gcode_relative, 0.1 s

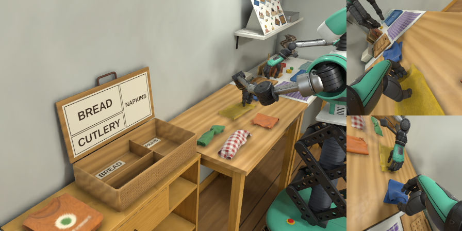R 460 -289 944, 2 1 -100, 70 71 2, 31, tips 15 24 124, 21 69 126, 4 70 125, -12 70 121, -27 72 109. L 522 -78 821, 0 3 -100, 11 99 3, 43, tips 15 -18 124, 21 -75 125, 4 -76 125, -13 -76 122, -28 -78 109. Base. Camera -218 1688 1712, 53 -71 -46, -80 -59 0

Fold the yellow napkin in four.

T1 G91 G1 X0.0 Y0.0 Z0.0 A0.0 B0.0 C0.0 S30.5
T2 G91 G1 X0.0 Y0.0 Z-3.0 A0.0 B0.0 C0.0 S42.5
